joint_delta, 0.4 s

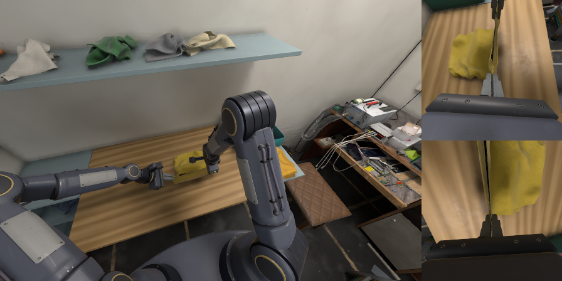R joints -29 47 -27 111 -7 15 105, 481 -137 875, 24 2 -97, 97 1 24, 3. L joints 28 53 33 109 -24 15 -82, 478 61 877, 19 -61 -77, -97 -1 -23, 2. Torso joints 557. Base. Camera 50 -22 1570, 65 -19 -73, -28 -96 0

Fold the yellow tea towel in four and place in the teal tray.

R512542511529512492499497 L506535469529496490507499 B500500500
